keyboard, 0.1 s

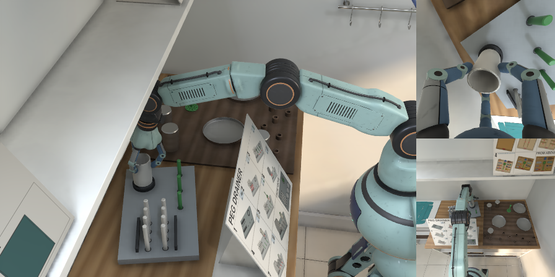R -219 1030 1140, -20 98 2, 54 13 -83, 52, tips 0 -35 146, 29 17 146, -30 17 146. Base. Camera 1148, -1 64 77, 100 2 0

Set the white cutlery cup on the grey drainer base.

> f2 x15
